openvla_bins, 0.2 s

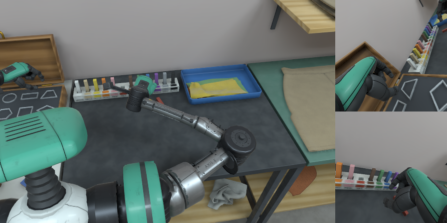R -111 -75 1042, -17 31 94, 32 -88 35, 14, tips 15 27 124, 15 67 125, 7 43 74, -10 41 66, -21 39 60. L -503 -111 1034, 29 35 89, -56 82 -15, 12, tips 15 -28 125, 16 -67 126, 6 -43 74, -10 -40 66, -22 -39 59. Base. Camera 1593, 1 -70 -72

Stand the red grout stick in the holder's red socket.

140 132 131 125 132 152 36 128 128 128 128 128 128 128 128 128 128 128 128 128 128 128 128 128 128 128 128 128 32 128 128 128 128 128 128 128 128 128 128 128 128 128 128 128 128 128 128
